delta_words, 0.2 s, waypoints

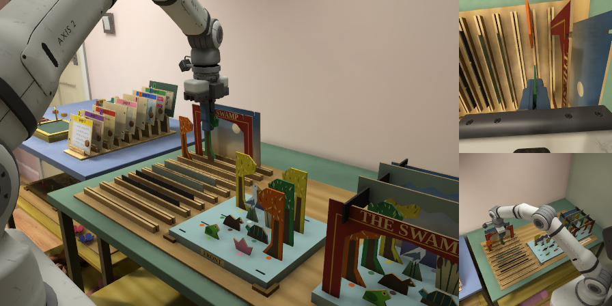R -58 276 967, 0 100 1, 68 -1 73, 3. Base. Camera 411, 0 34 94, 100 1 0

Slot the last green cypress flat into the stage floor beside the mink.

R right 7 up 16 near 46 close 3
